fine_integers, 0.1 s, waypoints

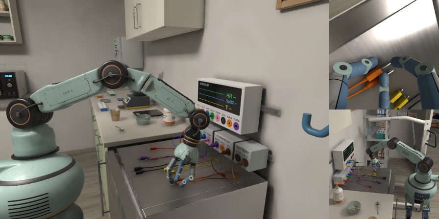R -321 -501 28, -1 34 -94, 86 49 17, 26, tips 0 -21 147, 18 11 146, -18 10 147. Base. Camera -951 -199 483, 90 -36 -24, -37 -93 0
-32124,-50072,2805,-14416,-25518,-4482,2641,0,-2141,14685,1849,1072,14643,-1802,1044,14671,0,0,0

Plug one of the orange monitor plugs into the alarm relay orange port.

-32651,-50097,2746,-14405,-25425,-4500,2732,0,-2127,14680,1904,1114,14709,-1783,1024,14662,30,8,-1
